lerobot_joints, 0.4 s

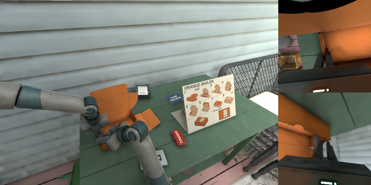R joints 11 -7 -23 125 25 -91 166, 525 98 87, 42 67 -61, -79 60 12, 17. L joints 98 23 -125 103 89 -58 91, 571 113 20, 1 1 -100, 22 -97 0, 9. Torso joints 712. Base. Camera 140 -18 651, 78 -18 -60, -22 -97 0
{"right_j1.pos": 11.1, "right_j2.pos": -7.4, "right_j3.pos": -23.3, "right_j4.pos": 124.8, "right_j5.pos": 24.6, "right_j6.pos": -91.0, "right_j7.pos": 165.6, "right_grip.pos": 13, "left_j1.pos": 97.8, "left_j2.pos": 22.8, "left_j3.pos": -125.1, "left_j4.pos": 103.0, "left_j5.pos": 89.4, "left_j6.pos": -57.5, "left_j7.pos": 91.3, "left_grip.pos": 7, "t1.pos": 711.8, "forward.pos": 0.0, "left.pos": 0.0, "turn_left.pos": 0.0}

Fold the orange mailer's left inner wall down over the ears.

{"right_j1.pos": 12.4, "right_j2.pos": -7.4, "right_j3.pos": -23.5, "right_j4.pos": 125.3, "right_j5.pos": 25.0, "right_j6.pos": -92.9, "right_j7.pos": 166.4, "right_grip.pos": 0, "left_j1.pos": 97.9, "left_j2.pos": 22.6, "left_j3.pos": -125.2, "left_j4.pos": 103.2, "left_j5.pos": 89.4, "left_j6.pos": -57.8, "left_j7.pos": 90.6, "left_grip.pos": 0, "t1.pos": 712.1, "forward.pos": 0.1, "left.pos": -0.1, "turn_left.pos": 0.0}
